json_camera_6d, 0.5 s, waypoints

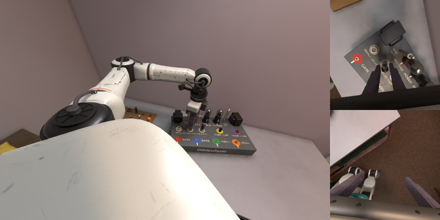R 352 310 8, 0 77 64, 47 57 -68, 128. L 142 77 583, 0 77 64, 51 -56 66, 28. Base. Head 62 40. Camera 1335, 0 -77 -64
{"right": {"position": [0.352, 0.310, 0.008], "rotation": [0.883, -0.301, 0.360, 0.470, 0.567, -0.677], "gripper": 0.128}, "left": {"position": [0.142, 0.077, 0.583], "rotation": [-0.862, -0.324, 0.390, 0.507, -0.556, 0.659], "gripper": 0.028}, "base": [0.000, 0.000, 0.000], "head": [1.082, 0.697]}

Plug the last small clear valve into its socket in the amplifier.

{"right": {"position": [0.352, 0.310, 0.007], "rotation": [0.883, -0.303, 0.359, 0.470, 0.567, -0.677], "gripper": 0.128}, "left": {"position": [0.139, 0.053, 0.564], "rotation": [-0.856, -0.330, 0.399, 0.518, -0.552, 0.654], "gripper": 0.028}, "base": [0.000, 0.000, 0.000], "head": [1.081, 0.697]}
